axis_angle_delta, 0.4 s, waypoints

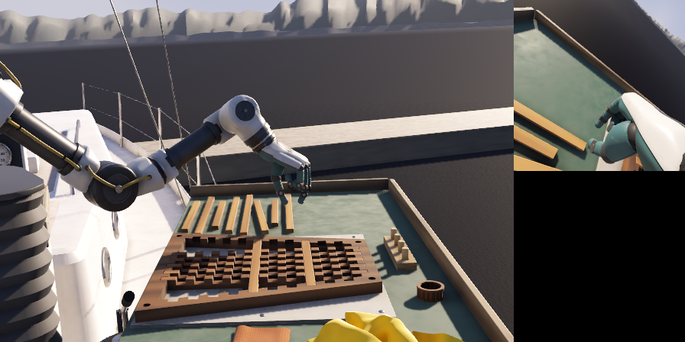R 626 -322 75, 1 0 -100, 81 -59 1, 10, tips 15 29 125, 15 64 125, 6 44 74, -10 41 66, -22 39 59. Base. Camera -211 -1449 448, 54 81 -21, 83 -56 -5

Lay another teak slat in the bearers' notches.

position: 6.2 10.1 -0.5; rotation: -0.58 0.53 0.62 0.7; gripper: 1.0; thumb: 0.0 0.0 0.0; index: -0.1 0.0 0.0; middle: 0.0 0.0 0.0; ring: 0.0 0.0 0.0; little: 0.1 0.0 -0.1
base: 0.0 0.0 0.0
